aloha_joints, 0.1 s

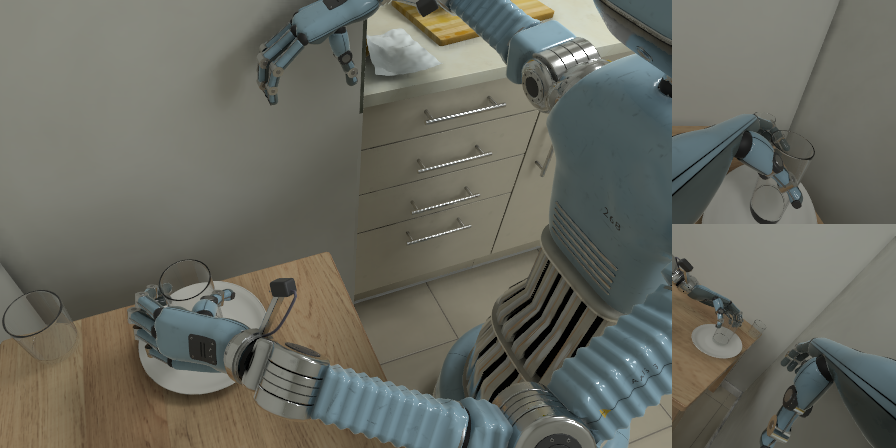R joints 3 91 49 130 84 -83 42, 460 -318 1030, 0 0 -100, 100 0 0, 108, tips 16 23 126, 25 155 127, 7 155 127, -11 156 122, -28 156 103. L joints 66 24 -23 68 77 -48 28, 716 -94 878, -31 -79 -54, -93 36 0, 72, tips 16 -41 128, 25 -128 127, 6 -130 127, -11 -128 122, -27 -126 106. Torso joints 245. Camera 670 378 1502, -23 -63 -74, -94 34 0
[1.147, 0.411, -0.395, 1.186, 1.336, -0.838, 0.488, 0.67, 0.016, -0.041, 0.128, 0.025, -0.128, 0.127, 0.006, -0.130, 0.127, -0.011, -0.128, 0.122, -0.027, -0.126, 0.106, 0.060, 1.592, 0.848, 2.270, 1.465, -1.454, 0.734, 1.00, 0.016, 0.023, 0.126, 0.025, 0.155, 0.127, 0.007, 0.155, 0.127, -0.011, 0.156, 0.122, -0.028, 0.156, 0.103, 0.245]

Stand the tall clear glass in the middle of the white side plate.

[1.140, 0.408, -0.396, 1.184, 1.337, -0.833, 0.479, 0.53, 0.016, -0.050, 0.128, 0.024, -0.119, 0.127, 0.006, -0.125, 0.127, -0.011, -0.125, 0.122, -0.027, -0.126, 0.106, 0.060, 1.591, 0.849, 2.271, 1.465, -1.454, 0.734, 1.00, 0.016, 0.023, 0.126, 0.025, 0.155, 0.127, 0.007, 0.155, 0.127, -0.011, 0.156, 0.122, -0.028, 0.156, 0.103, 0.245]
